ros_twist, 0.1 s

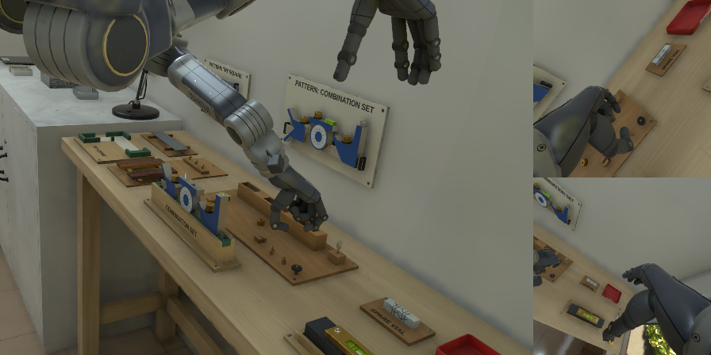R 411 -321 442, 0 0 -100, 100 0 0, 96, tips 15 -12 123, 21 106 124, 4 106 125, -13 107 122, -28 104 102. L 517 -91 86, -1 0 -100, -94 34 1, 17, tips 17 -25 106, 17 -69 107, 6 -44 74, -10 -40 66, -22 -39 60. Base. Camera -96 -799 534, 56 75 -34, 82 -56 12

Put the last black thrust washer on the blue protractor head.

right_twist: {linear: {x: -0.001, y: -0.007, z: -0.001}, angular: {x: 0.00, y: 0.00, z: 0.00}}
right_gripper: {position: 0.096}
right_thumb: {thumb_x: 0.000, thumb_y: 0.000, thumb_z: 0.000}
right_index: {index_x: 0.000, index_y: 0.000, index_z: 0.000}
right_middle: {middle_x: 0.000, middle_y: 0.000, middle_z: 0.000}
right_ring: {ring_x: 0.000, ring_y: 0.000, ring_z: 0.000}
right_little: {little_x: 0.000, little_y: 0.000, little_z: 0.000}
left_twist: {linear: {x: 0.013, y: -0.036, z: -0.108}, angular: {x: -0.01, y: 0.00, z: 0.89}}
left_gripper: {position: 0.017}
left_thumb: {thumb_x: 0.000, thumb_y: 0.000, thumb_z: 0.000}
left_index: {index_x: 0.000, index_y: 0.000, index_z: 0.000}
left_middle: {middle_x: 0.000, middle_y: 0.000, middle_z: 0.000}
left_ring: {ring_x: 0.000, ring_y: 0.000, ring_z: 0.000}
left_little: {little_x: 0.000, little_y: 0.000, little_z: 0.000}
cmd_vel: {linear: {x: 0.000, y: 0.000}, angular: {z: 0.00}}
